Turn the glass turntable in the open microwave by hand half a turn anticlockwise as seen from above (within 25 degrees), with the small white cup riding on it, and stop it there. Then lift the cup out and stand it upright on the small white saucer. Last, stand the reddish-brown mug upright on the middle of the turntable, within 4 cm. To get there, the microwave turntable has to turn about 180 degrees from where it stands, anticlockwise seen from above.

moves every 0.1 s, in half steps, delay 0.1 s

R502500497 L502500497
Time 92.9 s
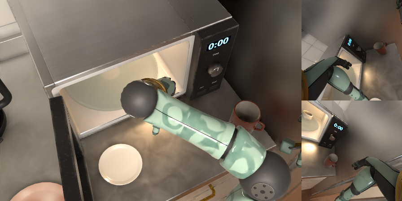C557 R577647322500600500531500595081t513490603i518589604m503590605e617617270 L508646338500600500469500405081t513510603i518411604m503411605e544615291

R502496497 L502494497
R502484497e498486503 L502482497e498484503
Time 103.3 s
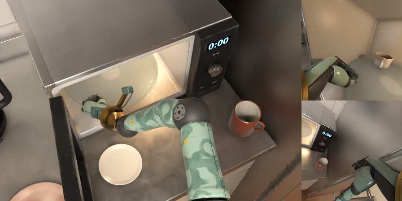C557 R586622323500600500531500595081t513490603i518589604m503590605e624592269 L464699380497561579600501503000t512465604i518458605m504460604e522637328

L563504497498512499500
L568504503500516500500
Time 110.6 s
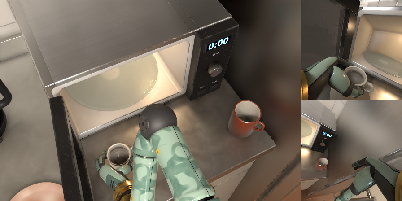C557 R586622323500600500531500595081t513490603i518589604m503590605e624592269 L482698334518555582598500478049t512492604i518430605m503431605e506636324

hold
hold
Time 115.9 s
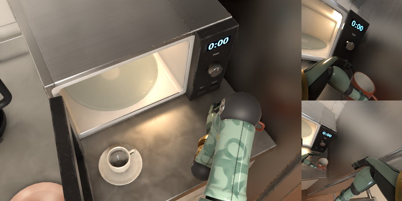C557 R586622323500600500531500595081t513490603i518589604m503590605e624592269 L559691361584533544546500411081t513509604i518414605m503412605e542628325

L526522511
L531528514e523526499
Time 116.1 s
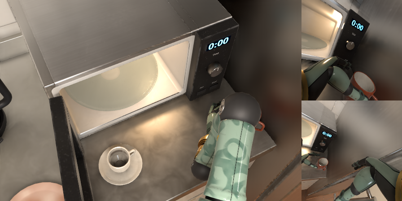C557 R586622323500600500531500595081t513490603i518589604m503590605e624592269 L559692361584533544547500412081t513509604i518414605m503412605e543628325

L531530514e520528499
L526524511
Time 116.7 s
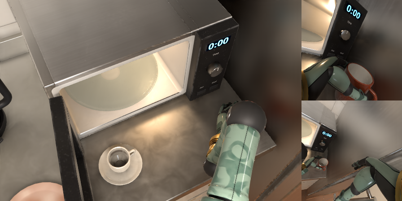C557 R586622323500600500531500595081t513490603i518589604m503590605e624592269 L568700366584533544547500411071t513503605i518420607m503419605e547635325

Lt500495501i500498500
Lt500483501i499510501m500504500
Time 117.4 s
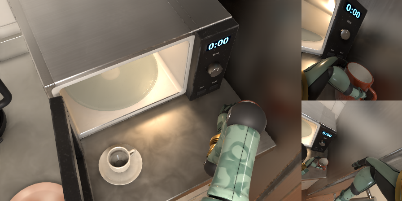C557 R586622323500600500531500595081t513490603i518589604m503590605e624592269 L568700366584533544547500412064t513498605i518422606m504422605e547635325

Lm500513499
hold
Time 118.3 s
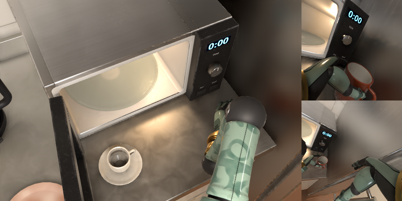C557 R586622323500600500531500595081t513490603i518589604m503590605e624592269 L562695366581533548551500414064t512498605i518422606m503422605e544630325

L487494498
hold
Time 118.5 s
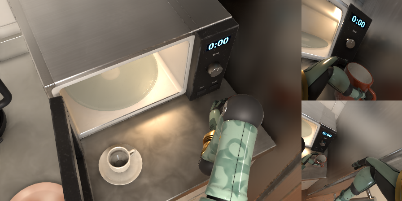C557 R586622323500600500531500595081t513490603i518589604m503590605e624592269 L560694366580533550553500415064t512498605i518422606m503422605e544629325

hold
L501498496
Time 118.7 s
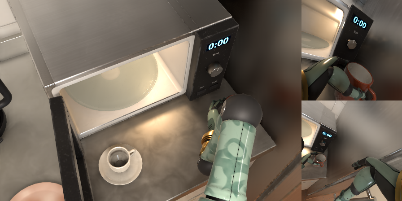C557 R586622323500600500531500595081t513490603i518589604m503590605e624592269 L559694366580533551554500416064t512498605i518422606m503422605e544629325

L498496496
L485494497501496498500
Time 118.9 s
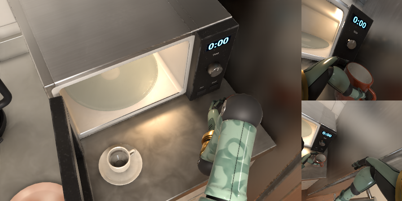C557 R586622323500600500531500595081t513490603i518589604m503590605e624592269 L560694366580533551553500416064t512498605i518422606m503422605e544629325

L466492496501492498500t504470498
L442486499500486500500
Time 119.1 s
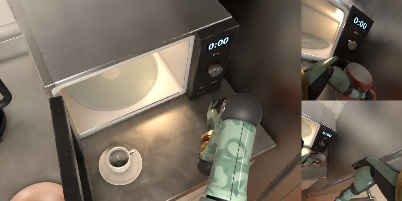C557 R586622323500600500531500595081t513490603i518589604m503590605e624592269 L557693366579533552555500417064t512498605i518422606m503422605e542629325

L422482500500482500500e471488504
L413480503500480500500e467488502
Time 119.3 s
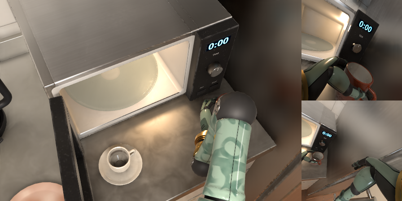C557 R586622323500600500531500595081t513490603i518589604m503590605e624592269 L549691367575533557560500420064t513499605i518422606m503422605e538627326

L412478508500478500500
L412478512500478500500
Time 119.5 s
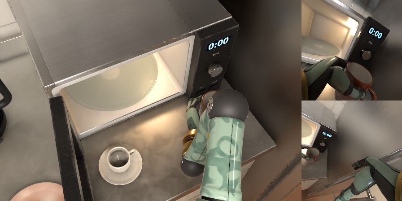C557 R586622323500600500531500595081t513490603i518589604m503590605e624592269 L541690367572533561565500424064t513499605i518422606m503422605e536627326

L414480519502478501500
L415482529502478501500
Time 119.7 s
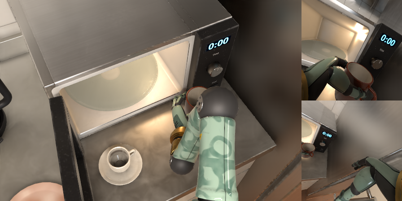C557 R586622323500600500531500595081t513490603i518589604m503590605e624592269 L531688369567533567571500429064t513499605i518422606m503422605e531624326

L417482535500478500500e472492498
L421484540500480500500
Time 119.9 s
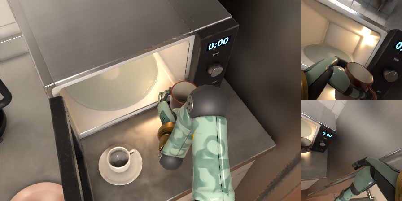C557 R586622323500600500531500595081t513490603i518589604m503590605e624592269 L519686374560533573578500437064t513499605i518422606m503422605e525622325

L423486544502480501500
L424490547502478501500
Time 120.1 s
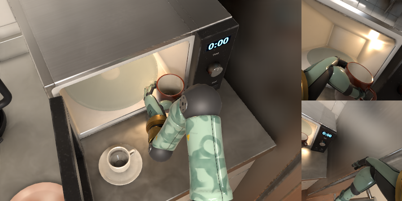C557 R586622323500600500531500595081t513490603i518589604m503590605e624591269 L512684378556533576581500441064t513499605i518422606m503422605e523622325

L423492549500478500500
L424494550500478500500
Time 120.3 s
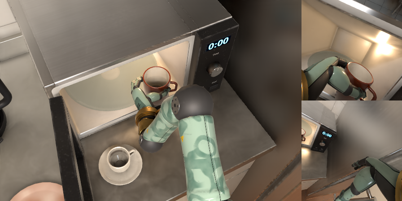C557 R586622323500600500531500595081t513490603i518589604m503590605e624592269 L503684384549533581585500448064t513499605i518422606m503422605e520623325

L426498551500478500500e481534506
L426500551502478501500e483544507
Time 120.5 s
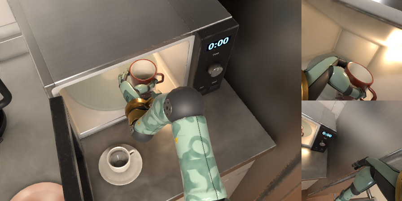C557 R586622323500600500531500595081t513490603i518589604m503590605e625592269 L491683391541533585590500457064t513499605i518422606m503422605e516626325

L429502550502478501500e478552507
L434502547500480500500
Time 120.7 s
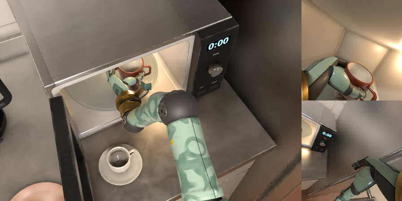C557 R586622323500600500531500595081t513490603i518589604m503590605e625592269 L485684396536533587592500462064t513499605i518422606m503422605e515628326

L442502542500482500500
L460504530502488501500
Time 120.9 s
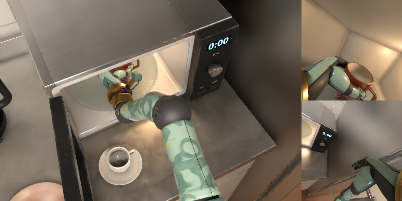C557 R586622323500600500531500595081t513490603i518589604m503590605e625592269 L476684402529533590595500469064t513499605i518422606m503422605e512633326

L479504517502492501500
L494506505
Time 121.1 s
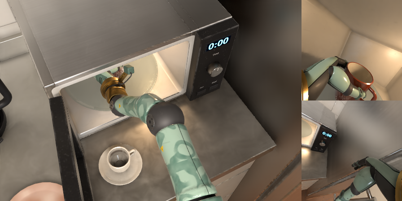C557 R586622323500600500531500595081t513490603i518589604m503590605e625592269 L471685406525533591596500474064t513499605i518422606m503422605e510639326

L503506499t501477499i500512501m500510500
L503502495500498500500t500492501i500504501m500503500
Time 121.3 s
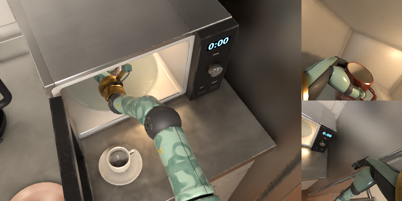C557 R586622323500600500531500595081t513490603i518589604m503590605e625592269 L469687408523533592597500475064t513499605i518422606m503422605e509642325

Lt500501500i500499500m500499500
L505498493500498500500t500502500i500498500m500498500
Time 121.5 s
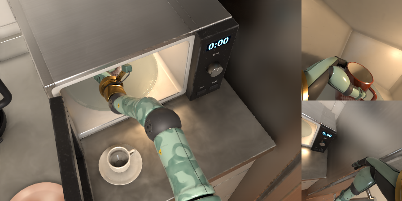C557 R586622323500600500531500595081t513490603i518589604m503590605e625592269 L469687408523533592597500476065t514499605i518421606m503422605e509643325

Lt500503500i500497500m500497500
Lt500503500i500497500m500496500
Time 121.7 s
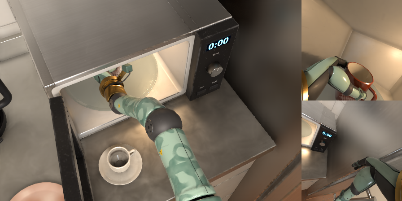C557 R586622323500600500531500595081t513490603i518589604m503590605e625592269 L469687408522533592597500477069t513501605i518419606m503420605e509643326

Lt500507499i500494499m500492500
L503498495i500493498
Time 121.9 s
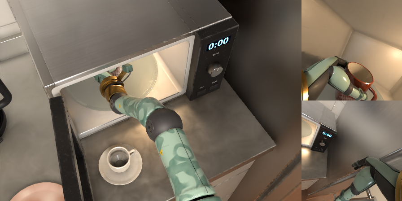C557 R586622323500600500531500595081t513490603i518589604m503590605e625592269 L469687408522533592597500477074t513503605i518416606m503417605e509643326

Lt499504499i500495499
Li500499500
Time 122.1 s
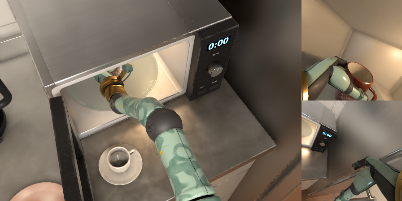C557 R586622323500600500531500595081t513490603i518589604m503590605e625592269 L469687408522533592597500477081t513507604i518413605m503413605e509643326

L500496486
L498496472t500501500
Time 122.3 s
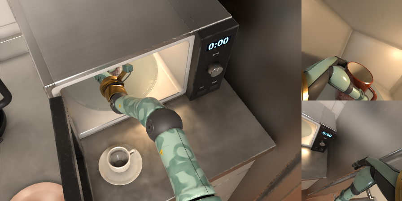C557 R586622323500600500531500595081t513490603i518589604m503590605e625592269 L470687408522533592597500477081t513508604i518411604m503412605e509643326

L495494458i500501500
L491494446
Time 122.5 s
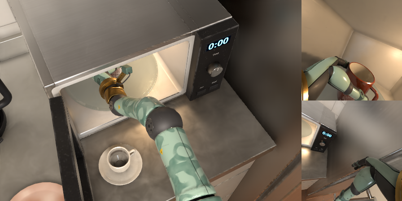C557 R586622323500600500531500595081t513490603i518589604m503590605e625592269 L469687406522533592597500477081t513509604i518412605m503412605e509641326

L496494439
L504494437e504472498
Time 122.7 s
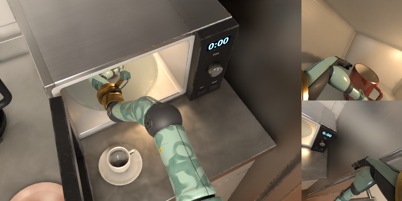C557 R586622323500600500531500595081t513490603i518589604m503590605e625592269 L468687400522533592597500477081t513509604i518415605m503412605e508637325

L517496429e508472498
L531496419e514468497
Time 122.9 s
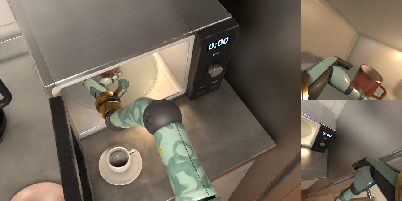C557 R586622323500600500531500595081t513490603i518589604m503590605e625592269 L468686391522533592597500477081t513509604i518416606m503412605e509631324

L539494415e518470498
L545492414
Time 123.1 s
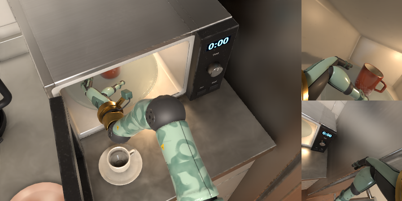C557 R586622323500600500531500595081t513490603i518589604m503590605e625592269 L472686382521533592597500477081t513509604i518416606m503412605e511627324

L545494417
L543496420
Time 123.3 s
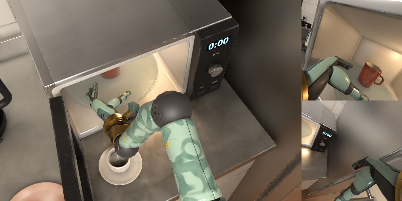C557 R586622323500600500531500595081t513490603i518589604m503590605e624592269 L476685375521533592597500477081t513509604i518416606m503412605e512625324

L535496435
L526498455
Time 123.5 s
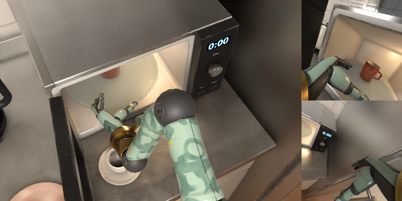C557 R586622323500600500531500595081t513490603i518589604m503590605e624592269 L481684365521533592597500477081t513509604i518416606m503412605e513623323

L517498473
hold
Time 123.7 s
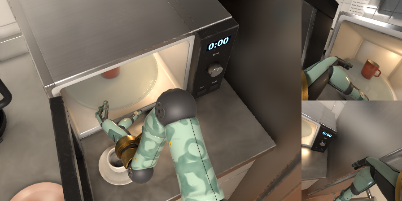C557 R586622323500600500531500595081t513490603i518589604m503590605e624592269 L484684361521533592597500477081t513509604i518416606m503412605e514623323

L502500497
hold
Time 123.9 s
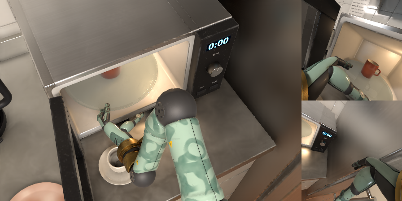C557 R586622323500600500531500595081t513490603i518589604m503590605e624592269 L484684360522533592597500477081t513509604i518416606m503412605e514623323

hold
hold
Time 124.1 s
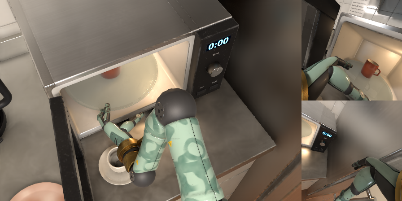C557 R586622323500600500531500595081t513490603i518589604m503590605e624592269 L484684360522533592597500477081t513509604i518416606m503412605e513623323

hold
L503498495
hold
